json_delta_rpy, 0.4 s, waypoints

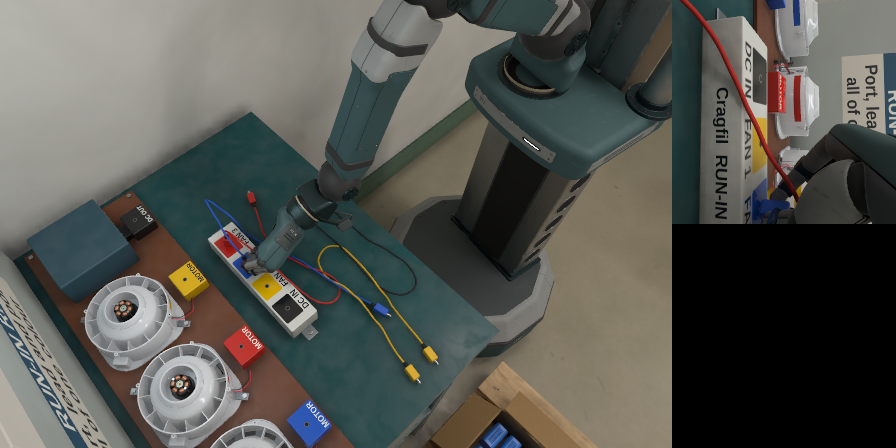R 680 -44 54, 49 -49 -72, 80 59 15, 0, tips 13 36 124, 16 58 126, 7 44 68. Camera 793 427 914, -29 -44 -85, -83 56 -1

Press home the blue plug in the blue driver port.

{"arm": {"position": {"x": -1.9, "y": -1.5, "z": -2.0}, "rotation": {"roll": 0.1, "pitch": 0.0, "yaw": 0.6}, "thumb": {"thumb_x": 6.0, "thumb_y": 34.9, "thumb_z": -17.6}, "index": {"index_x": 7.1, "index_y": -35.5, "index_z": -19.6}, "middle": {"middle_x": 0.0, "middle_y": 0.1, "middle_z": -5.3}}}
